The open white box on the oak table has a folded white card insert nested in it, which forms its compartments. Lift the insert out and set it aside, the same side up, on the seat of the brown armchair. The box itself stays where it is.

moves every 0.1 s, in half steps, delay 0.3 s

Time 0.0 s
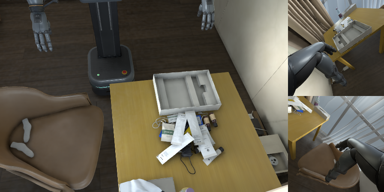C556 R390691456500600499518499402096t517487622i529606624m506607625r482607621e320678535 L591702520500600499483501599096t517513622i529394624m506393625r482393621e557700615

hold
Lm500502500
Lm500519499r501511502
Lm500544486r504542495
Li500501500m500556464r505563468
Lm500542457r504552450
Lm500519468r501525456
Lm500505486
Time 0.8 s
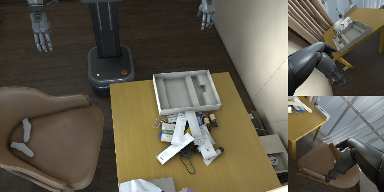C556 R390691456500600499518499402096t517487622i529606624m506607625r482607621e320678535 L591702520500600499483501599081t517513622i529394624m506437611r486436615e557700615

Lm500502493r500501493
Li500501501m500500495r500500495
L500500496500496500500t500494502i499511502r500499496
L499502487498492501500t500489502i498516502
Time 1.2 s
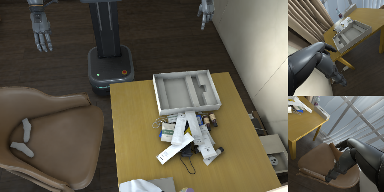C556 R390691456500600499518499402096t517487622i529606624m506607625r482607621e320678535 L591702520500600499483501599071t517513622i529395624m506456579r487460571e557700615

L497504476496486500500t500488501i499514500
L494504468494480499500t500488500i499510499
L493506459493474500500t500490500i499509500
L493506452491468501500t500488500i500505500
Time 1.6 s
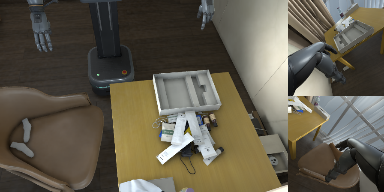C556 R390691456500600499518499402096t517487622i529606624m506607625r482607621e320678535 L591703518499600498479502598057t517505624i528408626m506456575r487460567e557700614

L492506446491464501500t500494500i500505500
L492508446491464501500t500496500
L492508446491466501500t500498500
L492508446491466501500t500498500
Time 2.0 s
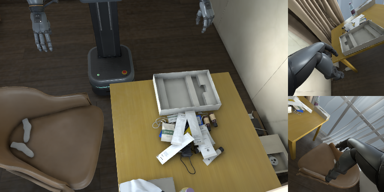C556 R390691456500600499518499402096t517487622i529606624m506607625r482607621e320678535 L590704509500600493458506590039t517492624i527418625m506456575r487460567e558700612

L492508446491464501500t500502500
L492506446491464501500t500495500i499507500r500500499
L492506446491464501500t500499500i500501500
L492508446491464501500t500495500i500505500e506490449
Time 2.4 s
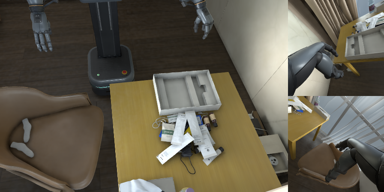C556 R390691456500600499518499402096t517487622i529606624m506607625r482607621e320678535 L588706496501599487435511575035t517489624i527420625m506456575r487459567e560698605

L490508447491466501500t499500500i500497500e503494444
L490508447491466501500r500500501e497506438
L492508446491464501500t500501500e491510430
L492508446491464501500
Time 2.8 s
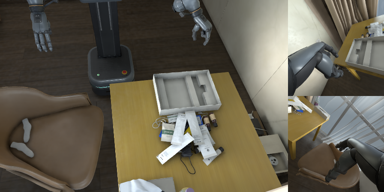C556 R390691456500600499518499402096t517487622i529606624m506607625r482607621e320678535 L586708484505598482417514554031t517486624i526424625m506456575r487459566e562695594

L492508446491466501500i500499500
L489508445491466501500
L489508445491466501500
L489508445491466501500
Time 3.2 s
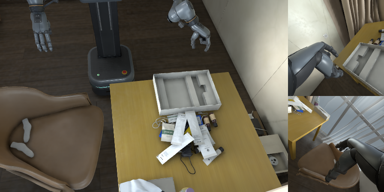C556 R390691456500600499518499402096t517487622i529606624m506607625r482607621e320678535 L585709472509597477405515529033t517487624i526421625m506456575r487459567e560697579

L491508444491464501500
L492506446490464499500
L490506447490466499500
L490508447491466501500
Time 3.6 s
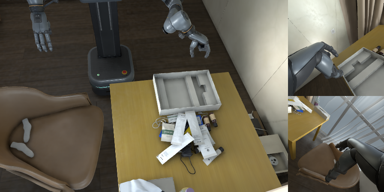C556 R390691456500600499518499402096t517487622i529606624m506607625r482607621e320678535 L583711459514596474401515501033t517487624i527420625m506456575r487459567e553699561

L492508446493470500500
L491506449494476499500
L493506455496486500500
L495506458
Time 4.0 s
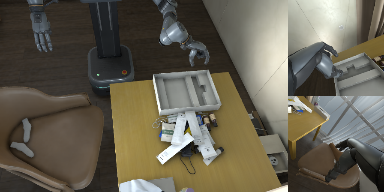C556 R390691456500600499518499402096t517487622i529606624m506607625r482607621e320678535 L581713447520594473404513474033t517487624i527420625m506456575r487459567e542697543

L498504466
L498502478
L498502489
L500500496
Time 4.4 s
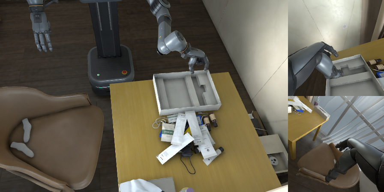C556 R390691456500600499518499402096t517487622i529606624m506607625r482607621e320678535 L580714437523594473407512465033t517487624i527420625m506456575r487459567e530690530

hold
hold
hold
R500504500 L501504502
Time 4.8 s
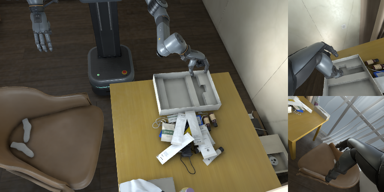C556 R390691456500600499518499402096t517487622i529606624m506607625r482607621e320678535 L579714435523593473407512465033t517487624i527420625m506456575r487459567e526688527

R500514500e500516500 L501514502e503512501
R500530500e500528500 L500530500e503524501
R500542500e498536504 L500542500e500536500
R500540500e499534503 L500540500e500536500
R500532500e498532501 L500534500e500532500
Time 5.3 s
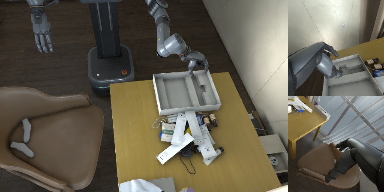C556 R390694456500600499518499402096t517487622i529606624m506607625r482607621e320679535 L579717435522593472407512466033t517487624i527420625m506456575r487459567e526689527

R498528501e500532500 L500528500e499530498
R498530501e500532500 L500528500e499532498
R500534500e500534500 L498534501e502536499
R502534499e500534500 L500534500e502536499
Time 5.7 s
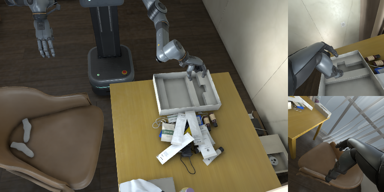C556 R390703456500600499518499402096t517487622i529606624m506607625r482607621e320688536 L579726435523593473407512466033t517487624i527420625m506456575r487459567e526698527

R500538500e500538500 L501538502e502538499
R500538500e500538500 L501538502e500536500
R501532502e500532500 L500532500e499530498
R501528502e500530500 L500528500e502530499
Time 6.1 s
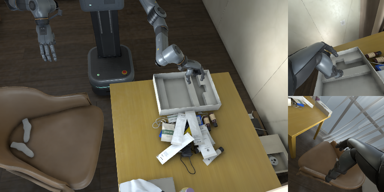C556 R390711456500600499518499402096t517487622i529606624m506607625r482607621e320696536 L579734435523593473407512466033t517487624i527420625m506456575r487459567e526706527

R500530500e500534500 L498532501e502534499
R500532500e500534500 L500532500e499532498
R500524500e501528497 L500522500e501528497
Re501518497 L500508500e501516497
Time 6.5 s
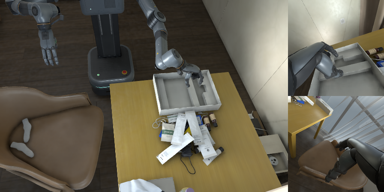C556 R390718456500600499518499402096t517487622i529606624m506607625r482607621e320704535 L579742435523593473407512466033t517487624i527420625m506456575r487459567e526713527

Le501506497
hold
hold
hold
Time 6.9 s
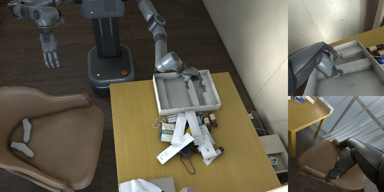C556 R390721456500600499518499402096t517487622i529606624m506607625r482607621e320708535 L579744434523593473407512466033t517487624i527420625m506456575r487459567e526717527

hold
L501504502
L504508502
L507510503
L507510503
L505510504
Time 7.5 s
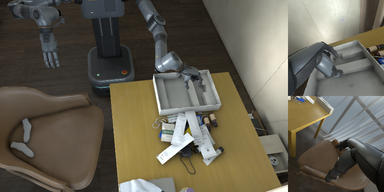C556 R390721456500600499518499402096t517487622i529606624m506607625r482607621e320708535 L579745435523593473407512466033t517487624i527420625m506456575r487459567e526718527

L505508504
L504508502
L504510502
L503512501
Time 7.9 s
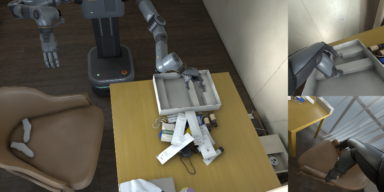C556 R390721456500600499518499402096t517487622i529606624m506607625r482607621e320708535 L581747435523593473407512466033t517487624i527420625m506456575r487459567e527719528

L503510501
L503510501
L501510502
L501510502
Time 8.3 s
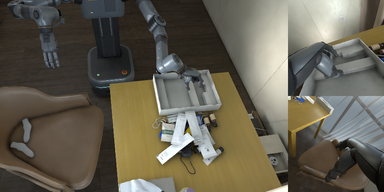C556 R390721456500600499518499402096t517487622i529606624m506607625r482607621e320708535 L582749436523593473407512466033t517487624i527420625m506456575r487459567e527720528

L501510502
L500510500
L500510500
L500510500
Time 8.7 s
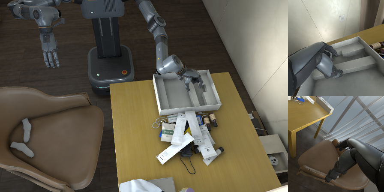C556 R390721456500600499518499402096t517487622i529606624m506607625r482607621e320708535 L582751436523593473407512466033t517487624i527420625m506456575r487459567e527721529

L500512500
L500512500
L500510500
L500510500
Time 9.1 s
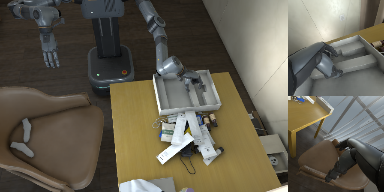C556 R390721456500600499518499402096t517487622i529606623m506607625r482607621e320708535 L582754436523593473407512466033t517487624i527420625m506456575r487459567e526722529

L500510500
L500510500
L500510500
L501512502
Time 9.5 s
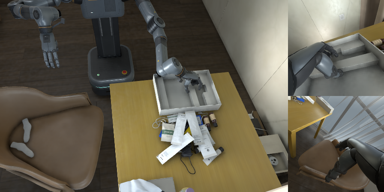C556 R390721456500600499518499402096t517487622i529606624m506607625r482607621e320708535 L582756436523593472407512466033t517487624i527420625m506456575r487459567e526722529

L501512502
L500500500
hold
hold
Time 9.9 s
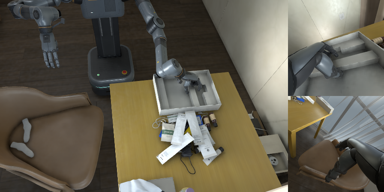C556 R390721456500600499518499402096t517487622i529606624m506607625r482607621e320708535 L582758436523593472407512466033t517487624i527420625m506456575r487459567e526723529

hold
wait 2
Lt499499500i500501500
Lt499493500i499507500
Lt500488500i499512500
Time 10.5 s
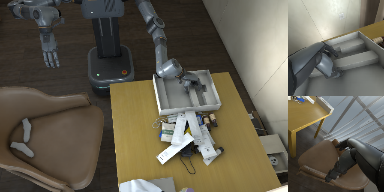C556 R390721456500600499518499402096t517487622i529606623m506607625r482607621e320708535 L582758436523593472407512466033t517487624i527420625m506456575r487459567e526723529

Lt500489500i499512500
Lt501500500i500501500r500500499
Lt500499499i500501499m500501499r500500498
Lt501495498i500504498m500500497r500500497
Lt501487498i499512498m500500497r500500497
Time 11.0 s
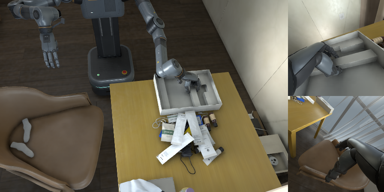C556 R390721456500600499518499402096t517487622i529606624m506607625r482607621e320708535 L582758436523593473407512466018t517478624i525431625m506456575r487459567e525723529

Li499510498m500500497r500500497
L500496500m500500497r500500497
L501492502501500502500m500500497r500500497
L501484502499500503500t501491498m500500497r500500497
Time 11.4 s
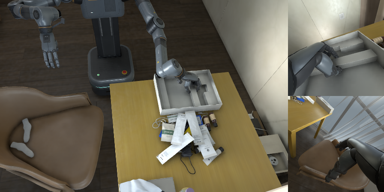C556 R390721456500600499518499402096t517487622i529606624m506607625r482607621e320708535 L582758436523593473407512466016t517476623i525433625m506456572r487459563e525723529

L500476500500500504500m500500497r500500497
L500470500
L498466501t501490498m500500497r500499498
L500470500498500501500
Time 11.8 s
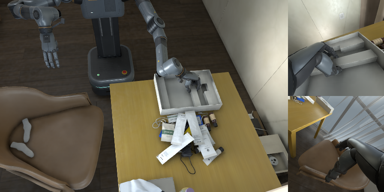C556 R390722456500600499518499402096t517487622i529606624m506607625r482607621e320708535 L582756436521594473407511466016t516476624i525433624m506456568r487459560e526722529

L500476500
L500484500t502490498m500499498r500499499
hold
hold
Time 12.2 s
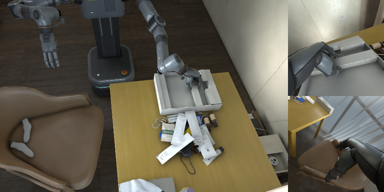C556 R390721456500600499518499402096t517487622i529606623m506607625r482607621e320708535 L582749436520594472407509465016t516476623i525433624m506456565r487458558e527719528

R507496500500498500500t500501500i500499500m500499500r500499500 L500486500
R517494497500494500500t500506502i499494501m500493500r501493500 L500472500
R526490496500490500500t500511502i499492501m500488500r501488500 L501460502
R533488493499486498500i499493501m500489500r501489500 L499454503
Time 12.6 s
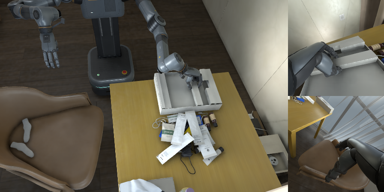C556 R391721456500600499518499402096t517487622i529606624m506607625r482607621e320708535 L582748436520594473407510465016t516476623i525433624m506455563r486458557e527719528

R541486490497484499500t500506500i499494500m500495500r500495500 L496440500
R547484492497482499500t500503499i500495500m500497500r500498500 L489432498
R549484491499482498500t500502500i500498500 L461438491500506500500
R550484490499482498500t500513501i500493501m500495500 L431452484500514500500
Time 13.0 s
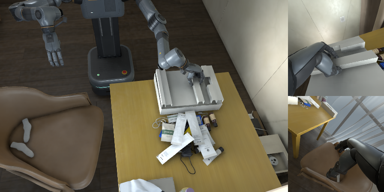C556 R397719455501600499526499404082t517498624i528597625m506595625r483595621e323709531 L582739436520594472407510466016t516476623i525433624m506455563r486458557e527716527

R550486490499480498500t500501500i500499500m500499500 L415468478500520500500
R550486490499480498500t500498500 L409482475501524502500e497510502
R550488490499482498500i500503499m500502500 L409492475501528502500
R553490490497480499500 L409496475500530500500
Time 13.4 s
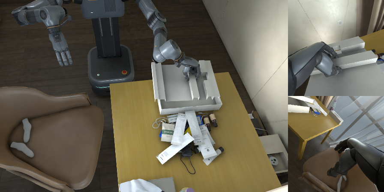C556 R408716453501600498540498408070t517505624i528591625m506592625r483594621e330710522 L571726433518594471404510472016t516476623i525433624m506455563r486458557e527712526

R553490490497480499500i500501500 L407500473500532500500
R552492489499482498500 L407500473501534502500
R550494490499482498500 L409500472501534502500
R553496490499480498500 L407498473501532502500e482504495
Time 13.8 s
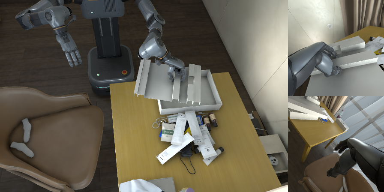C556 R421713450502600497555497416077t517500624i528593624m506593625r483594621e339711513 L548725427511594467401510497016t516476623i525433624m506455563r486458557e525716526

R553498490499480498500 L409498475500532500500e485498491
R553500490497482499500 L409498475498530501500
R551504491497482499500 L407500476499528503500
R550508490499482498500 L410500477500526500500
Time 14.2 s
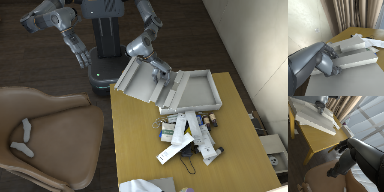C556 R433712447503600498567496426077t517500624i528593625m506594625r483594621e348710508 L527725421502594466403510522016t516476623i525433624m506455563r486458557e521718525

R543510489499486498500 L419500480500522500500
R538510493499492498500 L431498484500516500500t503490498r500499499
R530510495 L446498489500512500500
R521508496 L460498492499508503500
